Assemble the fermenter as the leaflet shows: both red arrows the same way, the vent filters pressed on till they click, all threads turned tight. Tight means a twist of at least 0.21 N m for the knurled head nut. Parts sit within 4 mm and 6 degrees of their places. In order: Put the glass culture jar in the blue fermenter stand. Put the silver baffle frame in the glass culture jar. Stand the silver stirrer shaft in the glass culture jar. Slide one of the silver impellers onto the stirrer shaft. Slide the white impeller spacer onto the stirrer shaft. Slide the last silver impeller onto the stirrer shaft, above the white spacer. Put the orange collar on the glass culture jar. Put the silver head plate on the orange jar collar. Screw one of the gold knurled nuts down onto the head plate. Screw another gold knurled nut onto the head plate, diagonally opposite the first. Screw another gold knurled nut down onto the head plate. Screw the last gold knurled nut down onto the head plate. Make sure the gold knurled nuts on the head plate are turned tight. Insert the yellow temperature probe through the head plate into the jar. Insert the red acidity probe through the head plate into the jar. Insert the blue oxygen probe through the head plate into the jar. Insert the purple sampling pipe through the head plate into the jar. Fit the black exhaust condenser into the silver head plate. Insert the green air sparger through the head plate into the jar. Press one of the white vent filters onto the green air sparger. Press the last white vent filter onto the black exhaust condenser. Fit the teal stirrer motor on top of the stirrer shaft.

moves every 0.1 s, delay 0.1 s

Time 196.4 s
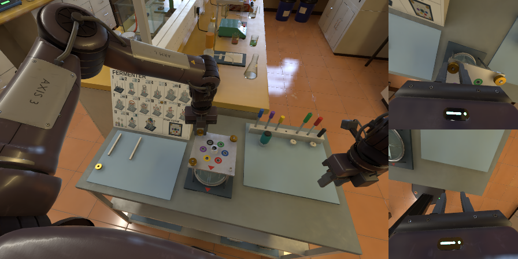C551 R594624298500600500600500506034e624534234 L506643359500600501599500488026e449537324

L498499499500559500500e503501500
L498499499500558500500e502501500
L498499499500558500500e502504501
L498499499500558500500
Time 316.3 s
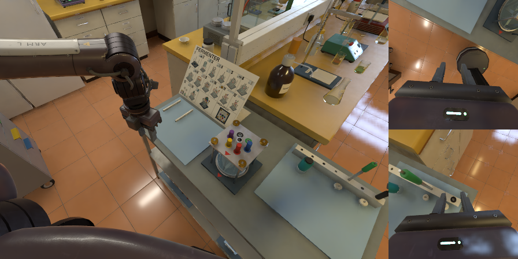C551 R676656306516582555596500472035e629557215 L461624341500600500588500452037e399534306

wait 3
R497498500
R496498500
hold
hold
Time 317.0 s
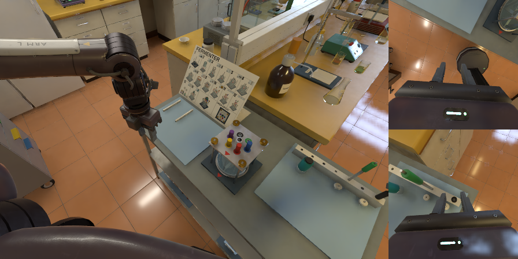C551 R676656307516582555596500472035e629557215 L461623341500600500588500452037e399534306

R500508500
R500517500
R499522499
R499523499
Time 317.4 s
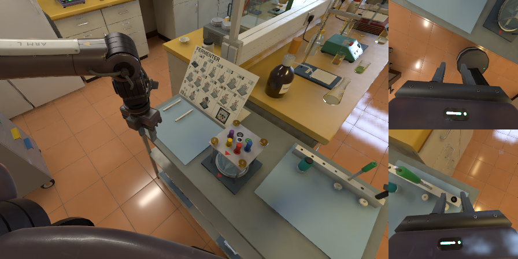C551 R676660307516582555596500472035e629558217 L462623341500600500588500452037e399534306

R499520499
R499513499
R499506499
hold
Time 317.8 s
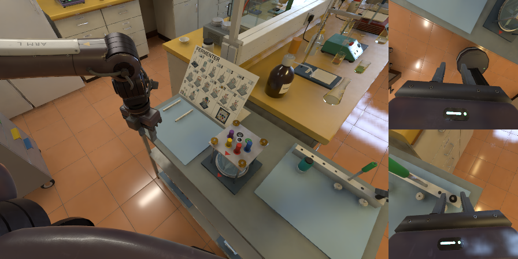C551 R676669307516582555596500472035e628562222 L461624341500600500588500452037e399534306

hold
R498498500500500499465
hold
R499499499
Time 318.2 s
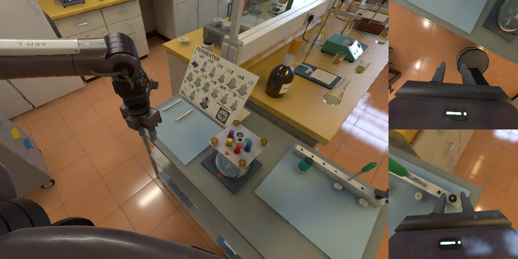C551 R676669307516582555596500472035e628563222 L461623341500600500588500452037e399534306

hold
hold
hold
hold
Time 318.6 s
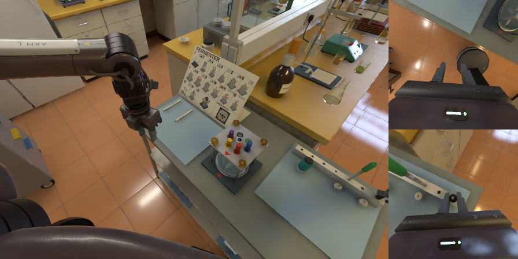C551 R676669307517582555596500472016e628563222 L461624341500600500588500452037e399534306

hold
R498488499
R498477499
R500470499
R499467499e502486490
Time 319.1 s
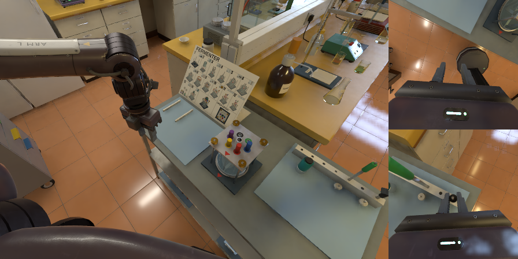C551 R676665307517582555596499472016e628560219 L461624341500600500588500452037e399534306

R499462500
R496459501
R483459505500498501500
R467462512500496501500
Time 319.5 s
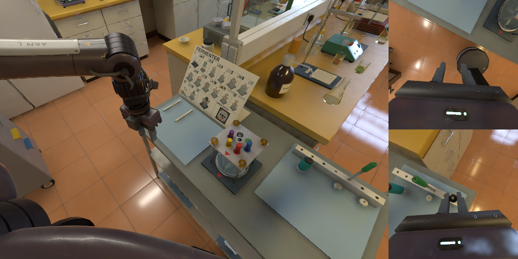C551 R675647307516582555596500472016e629555211 L461624341500600500588500452037e399534306

R452472518500495500500
R443482522500494500500
R441487523500493500500
R440488523500493500500
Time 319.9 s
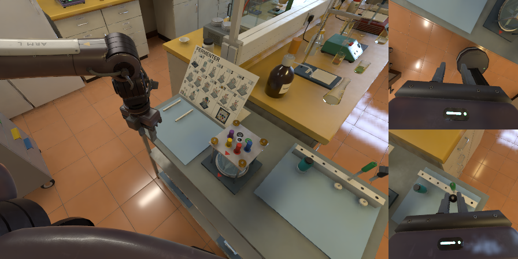C551 R657636315512582556598500479016e628553207 L461624341500600500588500452037e399534306

R440488523500493500500e501494519 Le501500501
R441487522500493500500
R441486522500493500500
R440488522500493500500
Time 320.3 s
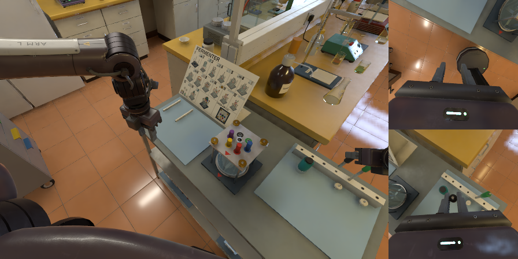C551 R628630327506582557600500491016e629551213 L462623341500600500588500452037e399534306

R440487522500493500500
R441487522500493501500e495490539
R441487522500493501500
R441487522500493500500
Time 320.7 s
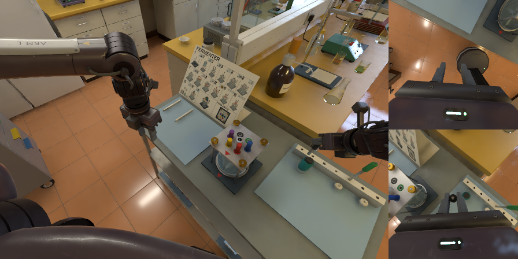C551 R605626336500582557600500500016e628548227 L462623341500600500588500452037e399533306

R441488521500493500500
R441487521500493500500e483490544
R442487521500493500500e479490545
R442487522501494500500e476493543
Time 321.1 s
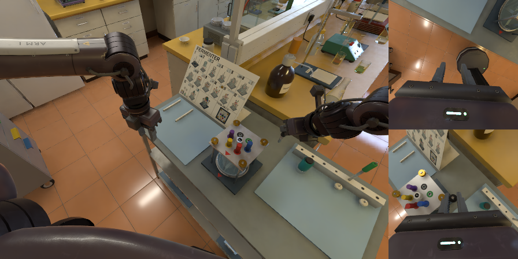C551 R575620347493582557599500512016e623545246 L462624340500600500588500452037e399534306

R442488521501494500500e471495544
R445489520500493500500e469494540
R458500515500495500500
R472510509501497500500
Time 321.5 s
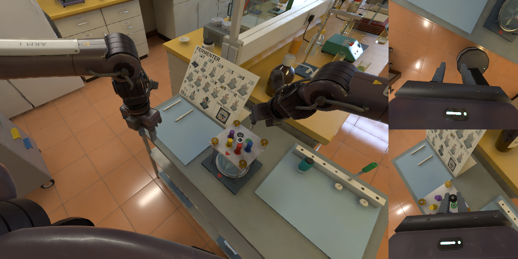C551 R553616356488582556598500521016e611541264 L462624340500600500588500452037e400533306

R488515503501498501500
R499515500
R502510498
hold
